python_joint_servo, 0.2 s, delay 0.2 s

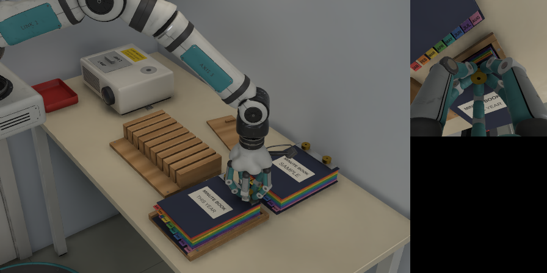R joints 47 58 75 0 46 135, 501 -466 822, 0 0 -100, -100 3 0, 19, tips 0 -17 146, 17 -6 146, 10 14 145, -10 14 145, -16 -5 145. Torso joints 708. Base. Camera -312 -1234 1756, 54 62 -57, 76 -65 1
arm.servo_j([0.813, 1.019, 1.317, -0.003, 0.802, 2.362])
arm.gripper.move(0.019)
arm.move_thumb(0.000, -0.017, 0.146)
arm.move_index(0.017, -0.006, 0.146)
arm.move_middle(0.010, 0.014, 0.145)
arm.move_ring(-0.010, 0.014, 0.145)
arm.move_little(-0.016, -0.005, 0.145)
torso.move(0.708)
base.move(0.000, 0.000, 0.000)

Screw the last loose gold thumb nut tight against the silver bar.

arm.servo_j([0.813, 1.013, 1.324, -0.006, 0.797, 2.908])
arm.gripper.move(0.005)
arm.move_index(0.017, -0.005, 0.146)
arm.move_middle(0.010, 0.014, 0.146)
arm.move_ring(-0.010, 0.014, 0.146)
arm.move_little(-0.016, -0.004, 0.145)
